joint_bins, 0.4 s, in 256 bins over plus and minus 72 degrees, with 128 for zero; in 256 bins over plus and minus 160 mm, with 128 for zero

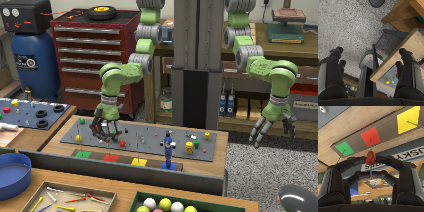R joints 3 15 28 69 136 115 70, 634 -252 129, 29 -12 -95, 38 92 0, 15, tips 18 -16 131, 18 16 131, -18 7 127, -18 -7 127. L joints 20 5 63 40 127 138 -130, 537 366 162, 0 0 -100, 53 -85 -1, 126, tips 18 74 147, 18 -74 147, -18 -74 147, -18 74 147. Torso joints 825. Base. Camera 1589 222 871, -84 -22 -50, -24 97 -2

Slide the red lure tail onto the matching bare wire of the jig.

123 112 119 146 136 87 153 1 128 128 128 128 127 127 128 128 128 128 128 128 128 128 128 128 128 128 128 255 128 128 128 128 128 128 128 128 128 128 128 128 128 128 128 128
